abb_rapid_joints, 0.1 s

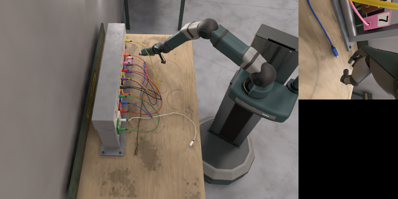R joints 94 66 79 -13 -48, -7 -708 42, -47 -29 -83, 53 -85 0, 13, tips 17 27 107, 17 67 108, 6 44 74. Torso joints 703. Base. Camera 987 -36 1340, -45 -30 -84, -55 83 0
MoveAbsJ [94.2,65.6,79.4,-13.2,-47.7], vmax, fine, tool0;
g_MoveTo 13.2;
Set_thumb [17.2,27.1,106.6];
Set_index [17.3,67.1,108.0];
Set_middle [6.4,43.5,73.9];
Set_torso [703.1];
Set_base [0.0,0.0,0.0];

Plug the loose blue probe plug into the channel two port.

MoveAbsJ [91.3,65.2,81.2,-14.7,-47.4], vmax, fine, tool0;
g_MoveTo 13.0;
Set_thumb [17.9,26.9,106.1];
Set_index [17.3,67.0,108.1];
Set_middle [6.4,43.3,73.7];
